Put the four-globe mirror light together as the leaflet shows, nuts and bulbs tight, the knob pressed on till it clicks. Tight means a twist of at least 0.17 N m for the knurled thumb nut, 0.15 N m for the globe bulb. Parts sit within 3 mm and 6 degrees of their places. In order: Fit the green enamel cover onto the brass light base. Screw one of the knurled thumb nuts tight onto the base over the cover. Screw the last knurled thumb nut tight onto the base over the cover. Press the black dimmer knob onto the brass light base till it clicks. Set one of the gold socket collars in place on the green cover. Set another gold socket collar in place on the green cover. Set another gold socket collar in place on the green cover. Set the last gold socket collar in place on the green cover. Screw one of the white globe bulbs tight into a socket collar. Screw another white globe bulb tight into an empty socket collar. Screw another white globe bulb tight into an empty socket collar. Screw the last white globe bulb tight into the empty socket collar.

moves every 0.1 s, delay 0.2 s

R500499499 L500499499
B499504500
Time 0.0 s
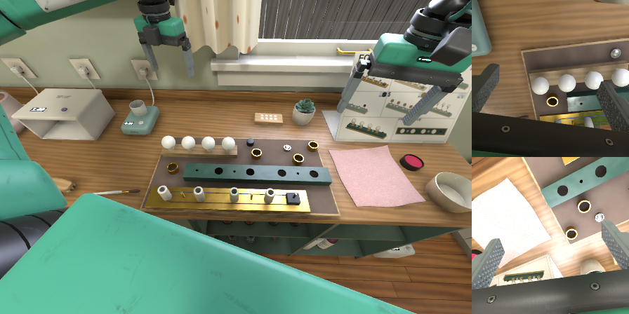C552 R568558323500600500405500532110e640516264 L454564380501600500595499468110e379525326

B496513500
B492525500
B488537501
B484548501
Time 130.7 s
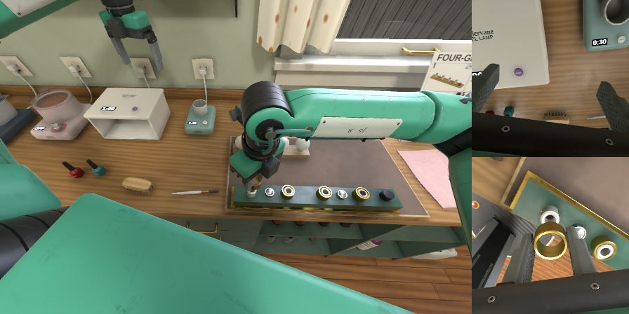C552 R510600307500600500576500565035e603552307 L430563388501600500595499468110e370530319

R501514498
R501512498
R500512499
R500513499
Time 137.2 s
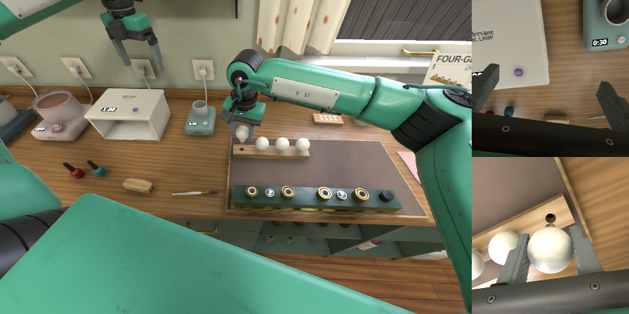C552 R505598349500600500400500505043e591549311 L430564388501600500595499468110e370530319

R507488452500455500500
R508495445500456500500
R508499442500457499500
R507501442499458499500
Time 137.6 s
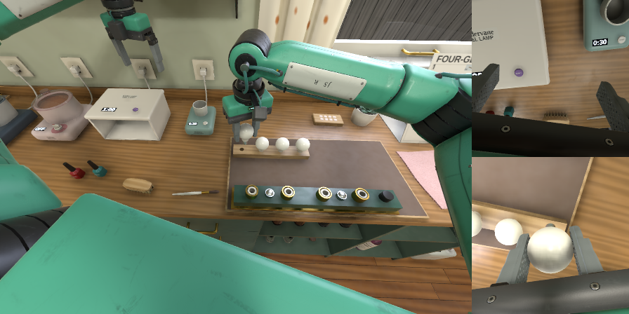C552 R507592331499600501418500443043e598547309 L430564388501600500595499468110e370530319

R507503445499460499500
R506505458499470500500
R504506472499481500500
R502504486499491500500
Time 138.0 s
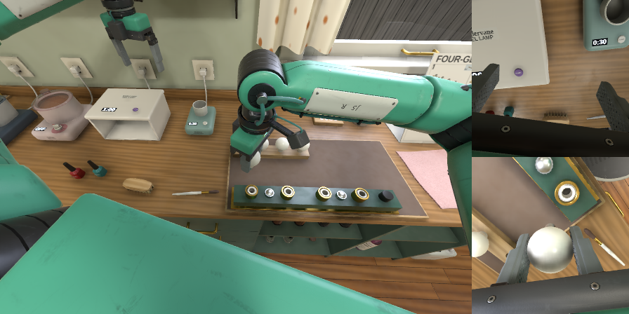C552 R510592310500600501459501409043e603549307 L430564388501600500595499468110e370530319

hold
hold
R500500498500500500500
hold
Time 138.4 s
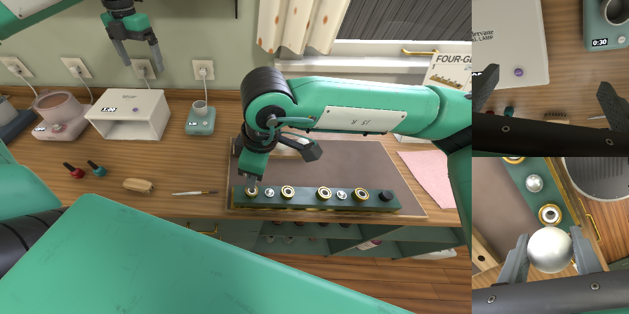C552 R510594307500600500467500406043e603550307 L430564388501600500595499468110e370530319

hold
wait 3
R501505498500493500500
R501510498501488500500
R501516498501490500500
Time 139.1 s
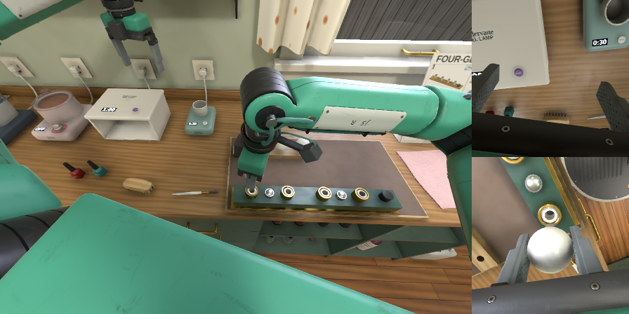C552 R510595307500600500470500404043e603551307 L430564388501600500595499468110e370530319

R501519499
R501517499500499500500
R500511499
R500508498
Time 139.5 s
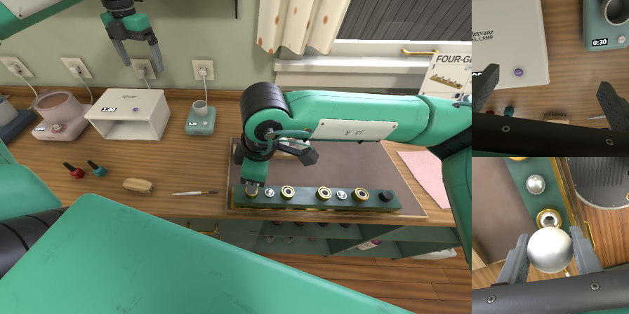C552 R510601307500600500479500402043e603555307 L430564388501600500595499468110e370530319

R500508498
R501508499
R501508499500504500500
R501505498500524500500
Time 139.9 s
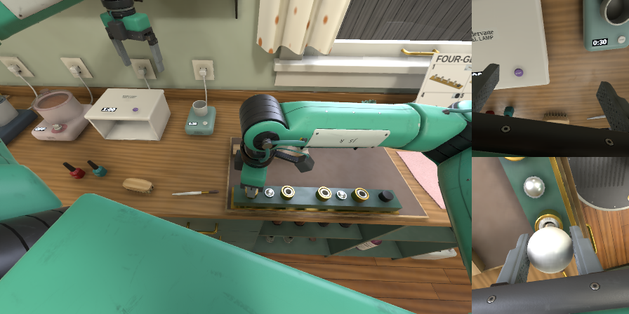C552 R510605307500600501479500402043e603558307 L430564388501600500595499468110e370530319

R500503497500546500500
R500503497500559501500
R500503498500562501500
R500503498500562501500
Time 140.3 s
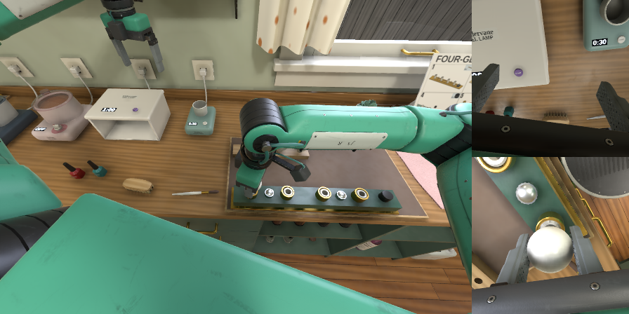C552 R510606307500600500440500420043e604558307 L430564388501600500595499468110e370530319

R500503498500562501500
R500503498500562501500
R500503498500562501500
R500503498500562501500e500499500
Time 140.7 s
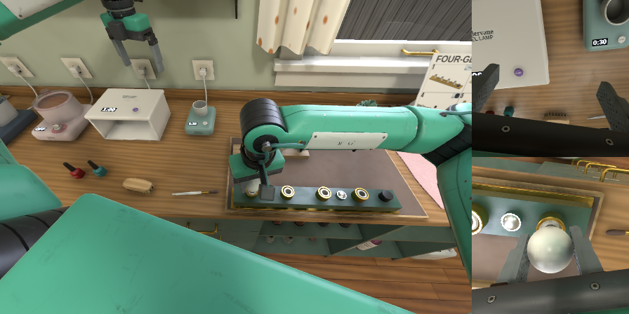C552 R510606307500600501400500496043e603558307 L430564388501600500595499468110e370530319

R500503498500562501500
R500503498501561501500
R500503498501561501500
R500503498501562501500
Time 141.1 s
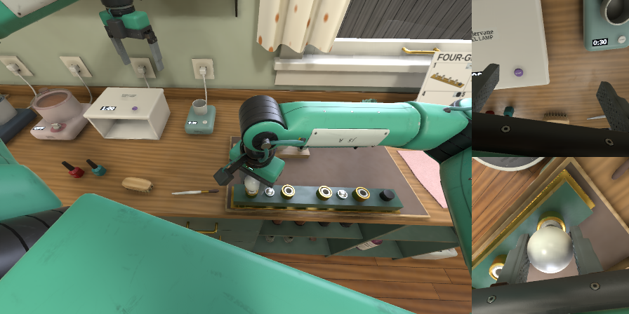C552 R510605307501600500433501574043e603555307 L430563388501600500595499468110e370529319

R500503498501562501500
R500503498501562501500
R500503498502562501500
R500503498502562500500
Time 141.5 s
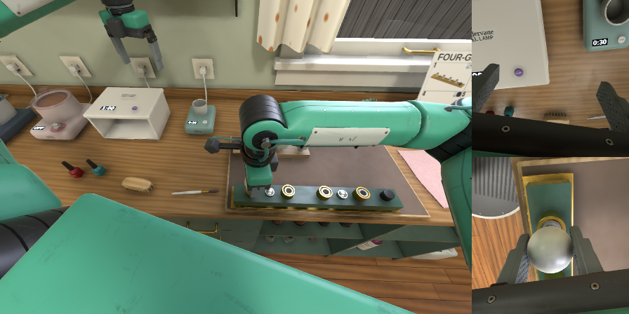C552 R510605307500600499525501597043e604555307 L430563388501600500595499468110e370529319

R501503498501562500500e500505500 Le500500502
R501503498501562500500
R501503497501562500500
R501503497500562500500
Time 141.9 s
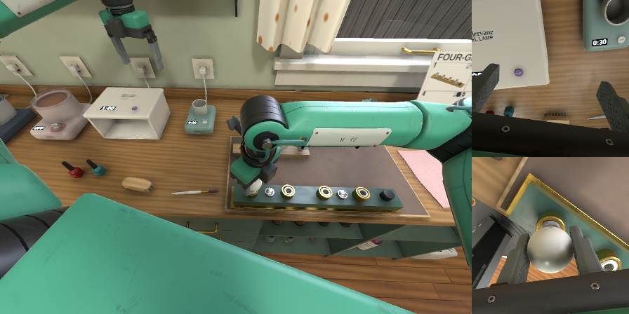C552 R510606307499600500591501542043e604557307 L430564388501600500595499468110e370531319

R500503497500562500500
R500503497500562500500
R500503497500562500500
R500503497500562501500
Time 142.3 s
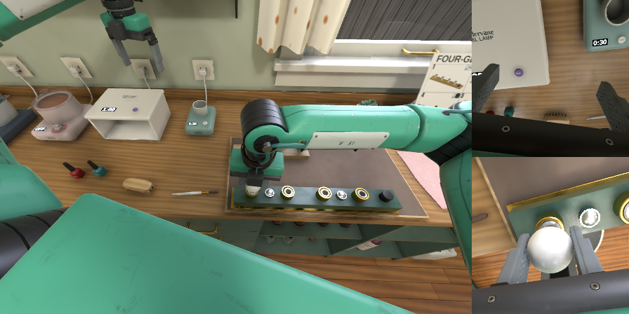C552 R510606307500600500590500457043e604557307 L430564388501600500595499468110e370531319

R500503497500558501500
R500503497500537501500
hold
R500503497500503500500
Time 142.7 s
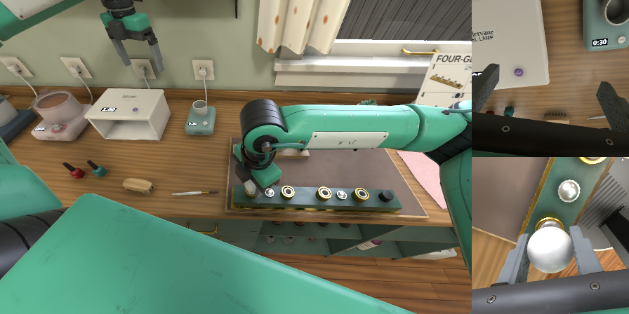C552 R511607307500600500539500408043e604557307 L430564388501600500595499468110e370531319

hold
hold
R500503497500500500512
hold
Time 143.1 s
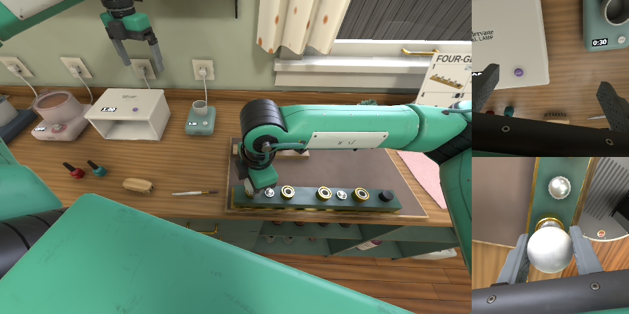C552 R510607307500600500534500406043e604557307 L430564388501600500595499468110e370531319

hold
hold
R501499499500496500500
R501499499500475500500
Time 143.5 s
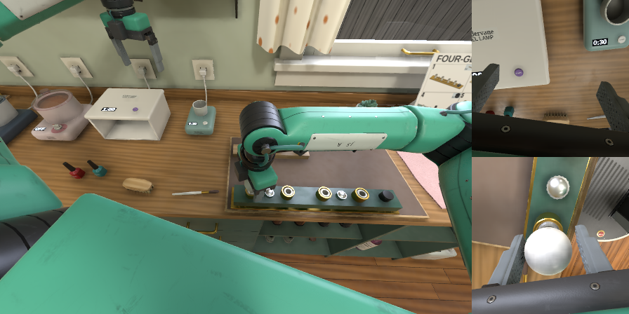C552 R510607306500600500534500406055e604557307 L430564388501600500595499468110e370531319

R500499499500453500500
R500499499500441500500
R500499499500438500500
R501499499500438500500
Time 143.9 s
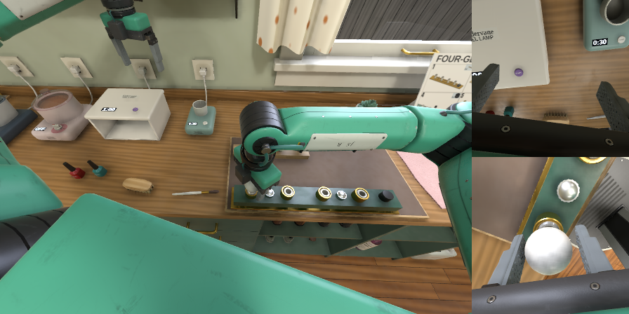C552 R510607307500600500579500439055e604557307 L430564388501600500595499468110e370531319

R501499499500438500500
R501499499500438500500
R500499499500438500500
R500499499500438500500
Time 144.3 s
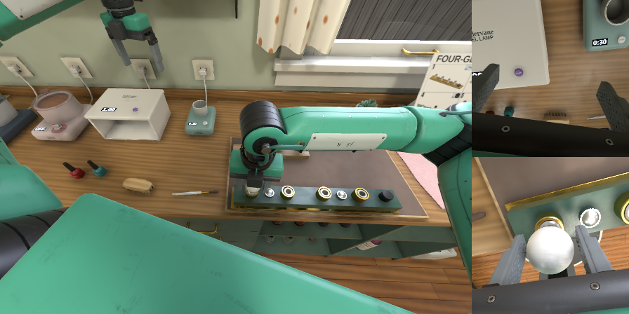C552 R510607307500600500599500512055e604558307 L430564388501600500595499468110e370531319

R500499499500438500500
R501499499500438500500
R501499499500438500500
R500499498500438500500
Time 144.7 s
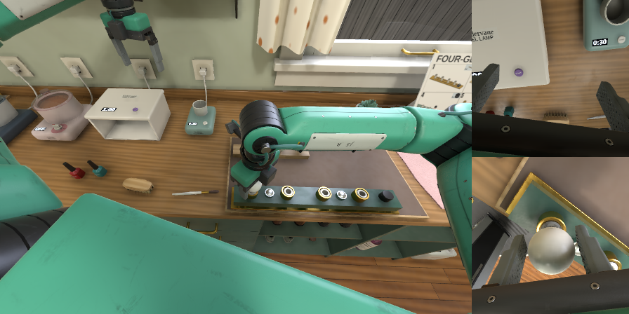C552 R510607307500600500543500590055e604558307 L430564388501600500595499468110e370531319

R500499498500438500500
R500499498500438500500
R501499499500438499500
R501499499500438499500e501497500
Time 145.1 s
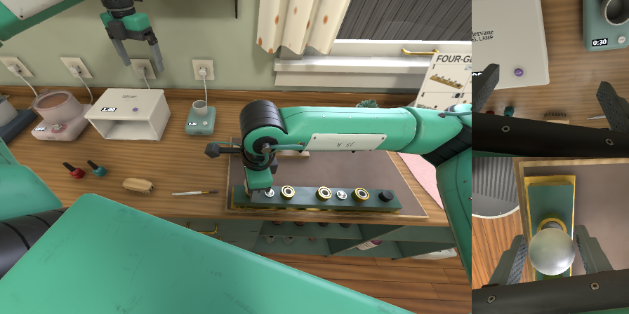C552 R510607307500600500467500594055e604558307 L430564388501600500595499468110e370531319

R501499499500438500500
R500499498500438500500
R500500498500441500500
R501499499500453499500
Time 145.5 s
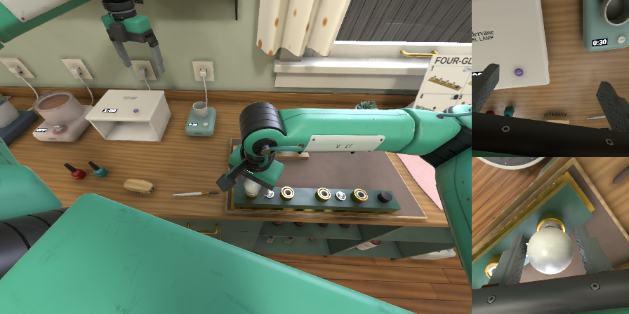C552 R510609307500600500403500523055e604559307 L430566388501600500595499468110e370531319

R501499499500468499482
R500499499500484500500
R500499499
hold
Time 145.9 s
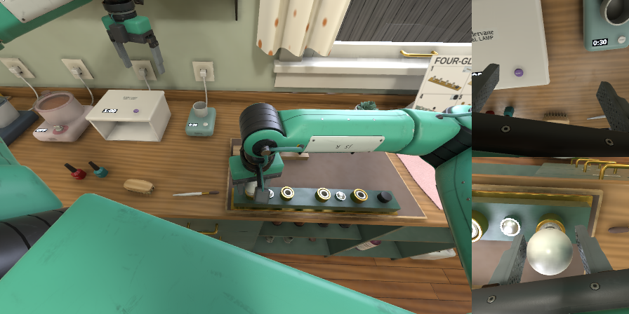C552 R511608307500600500403500474044e604559307 L430566388501600500595499468110e370531319

R499499499500504500500
R499499499500524501500
R499499499500545501500
R499499499501557501500
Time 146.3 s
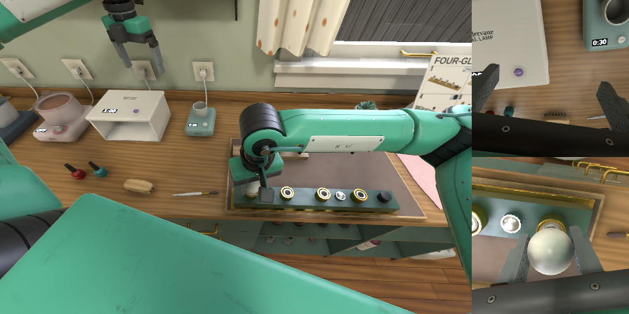C552 R510608307500600500401500485043e603559307 L430566388501600500595499468110e370531319

R500499499501559501500
R500499499501560501500
R500499499501559501500
R500499499501559501500
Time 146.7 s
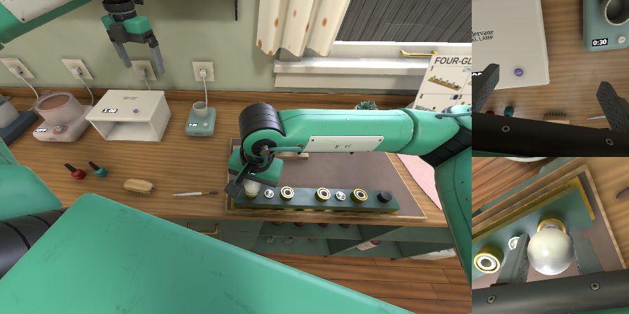C552 R510608307501600500416501553043e603559307 L430566388501600500595499468110e370531319

R501499499501559501500
R501499499501558501500
R501499498502558501500e502497500
R501499498502559500500 Le503502502
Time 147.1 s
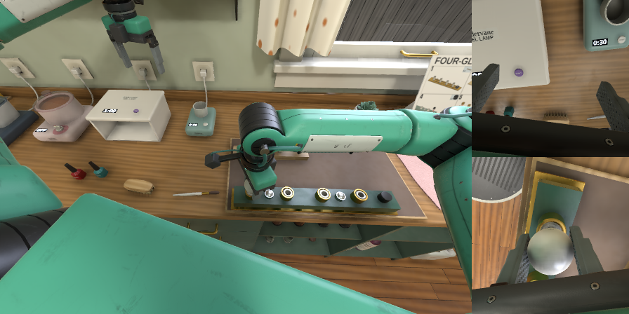C552 R510609307500600499495501600043e604560307 L430566388501600500595499468110e370531319

R501499498501559500500
R501499497501558500500
R501499497501558500500
R501499497501559500500
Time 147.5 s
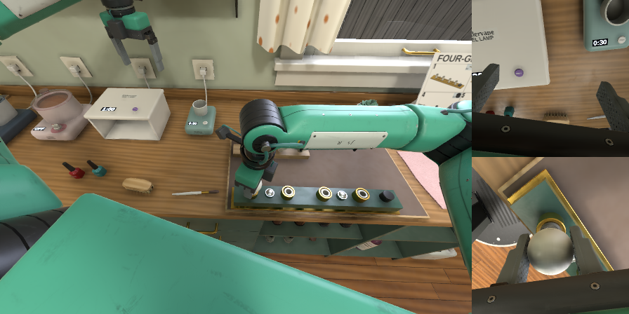C552 R510607307500600499571501570043e604557307 L430564388501600500595499468110e370530319

R501499497501559500500
R501499496501558500500
R500499496500558500500
R500499496500558500500
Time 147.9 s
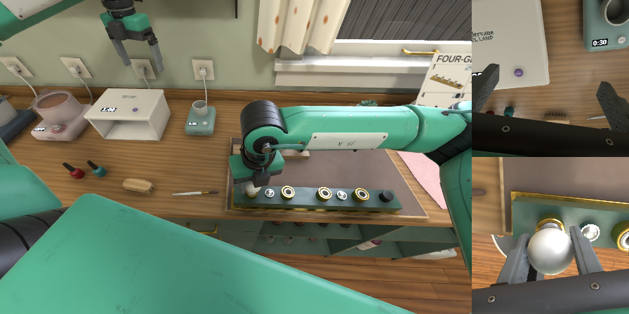C552 R510607307499600500600501504043e604557306 L430564388501600500595499468110e370530319

R500499496500559500500
R500499496500559500500
R499499496500554501500
R499499497500535501500
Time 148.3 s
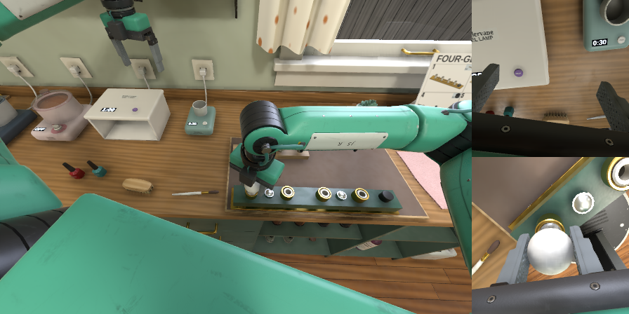C552 R510607307500600500569500428043e604556306 L430564388501600500595499468110e370530319

R499499497
hold
hold
R499499497500500500512
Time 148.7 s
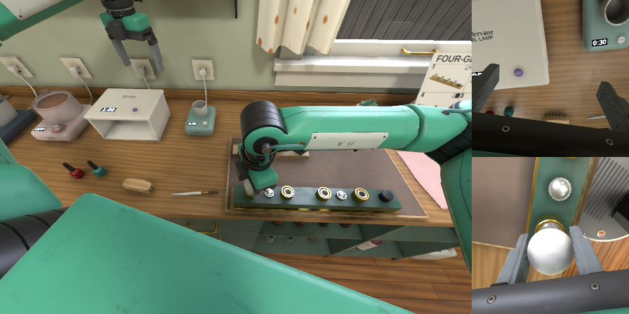C552 R511607307500600500534500406043e604556307 L430564388501600500595499468110e370530319

hold
hold
hold
R501500499500486500500
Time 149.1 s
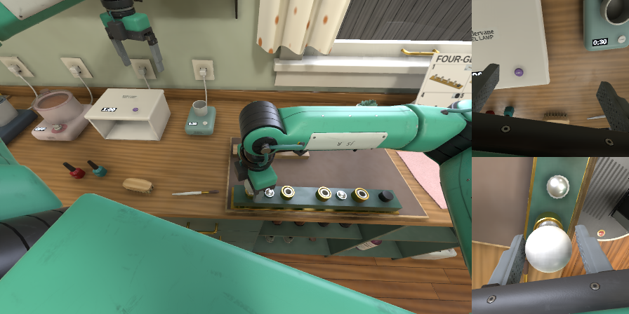C552 R510607307500600500534500406055e604556307 L430564388501600500595499468110e370530319

R501499499500462500500
R501499499500445500500
R501499499500439500500
R500499499500438500500
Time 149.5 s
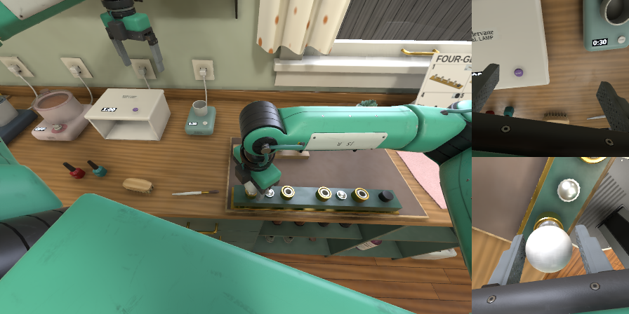C552 R510607307500600500579500439055e604557307 L430564388501600500595499468110e370530319

R500499499500438500500
R500500499500438500500
R501500499500438500500
R501499499500438500500
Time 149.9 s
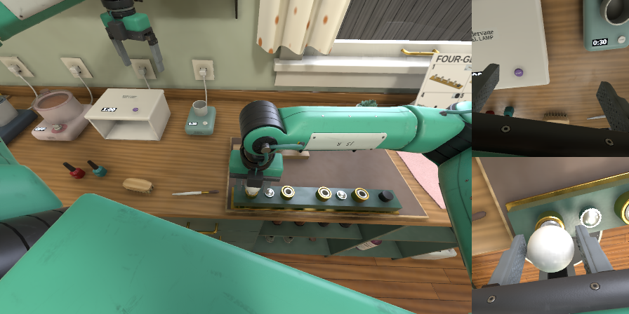C552 R510607307500600500599500512055e604557307 L430564388501600500595499468110e370530319

R500499499500438500500
R500499499500438500500
R500499499500438500500
R501499498500438500500
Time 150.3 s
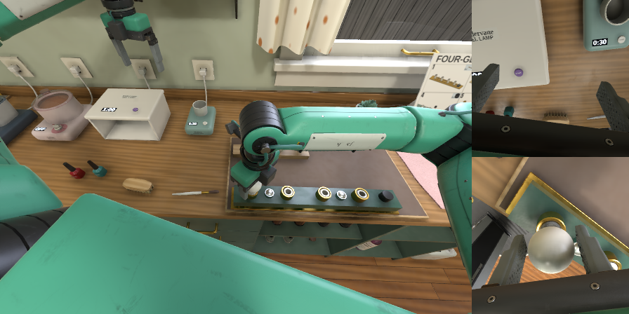C552 R510607307500600500543500590055e604558307 L430564388501600500595499468110e370530319

R501499498500438500500
R500499499500438500500
R500500499500438500500
R500500498500438500500
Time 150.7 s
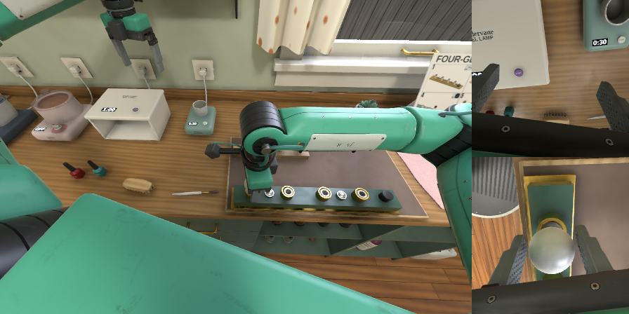C552 R510607307500600500457500590055e604558307 L430564388501600500595499468110e370530319

R501499498500438500500
R501499499500438499500
R501499499500438499500
R500499499500446499500
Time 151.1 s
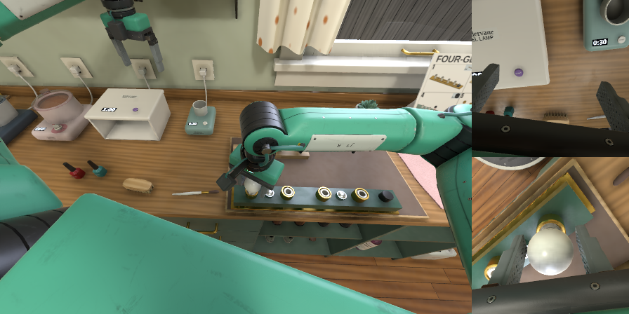C552 R510607307500600500406500533055e604558307 L430564388501600500595499468110e370530319

R500499498500461500500
R501500498500477500482
R501500499500490500500
hold
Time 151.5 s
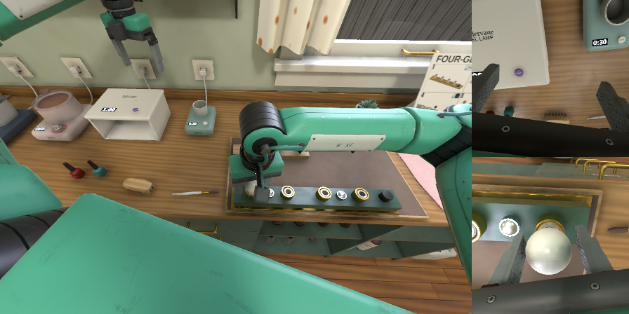C552 R510607307500600500403500475054e604559307 L430564388501600500595499468110e370530319

R499499499
R499499499500513500500
R499499499500536501500
R499499499500553501500
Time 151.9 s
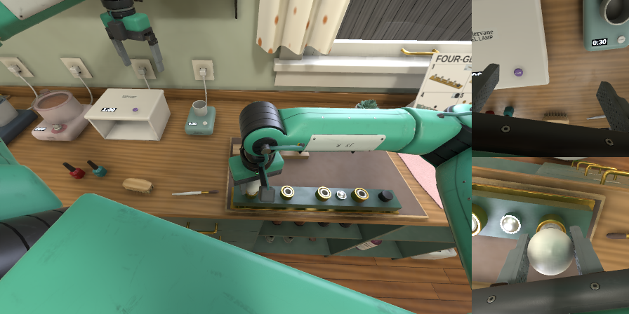C552 R510608307500600500401500484043e603559307 L430564388501600500595499468110e370530319

R500499499500559501500
R500499499501559501500
R500499499501559501500e500496500
R500499499501559501500 Le502499502
